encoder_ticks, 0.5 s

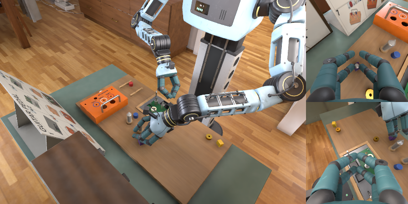R joints 13 34 -55 125 29 -58 92, 365 31 108, 33 62 -71, 88 -48 -1, 0, tips 19 -5 131, 19 7 131, -19 6 131, -19 -7 130. L joints 42 33 -61 83 62 -41 76, 580 66 73, 43 -53 -73, -78 -63 0, 9, tips 19 12 131, 19 -13 131, -19 -13 131, -19 13 131. Torso joints 706. Base. Camera 875 367 665, -54 -46 -71, -68 73 5
2198,2431,1428,3472,2381,1391,3100,0,19,-5,131,19,7,131,-19,6,131,-19,-7,130,2528,2428,1353,2994,2750,1579,2911,9,19,12,131,19,-13,131,-19,-13,131,-19,13,131,706,0,0,2048

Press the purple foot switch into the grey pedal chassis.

2117,2401,1420,3452,2229,1457,3174,0,19,-2,130,19,3,129,-19,3,129,-19,-2,128,2528,2428,1353,2993,2750,1580,2911,9,19,13,131,19,-13,131,-19,-11,131,-19,11,131,706,0,0,2048
